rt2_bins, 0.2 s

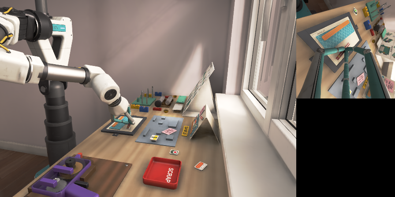R 451 -5 35, -7 70 -71, 83 44 35, 2, tips 0 -10 199, 3 1 198, -6 6 199. Base. Camera 871 -794 395, -36 89 -27, 93 38 -1

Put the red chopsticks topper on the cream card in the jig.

0 128 128 121 128 128 133 255 128 127 129 130 129 129 125 130 129 128 128 128
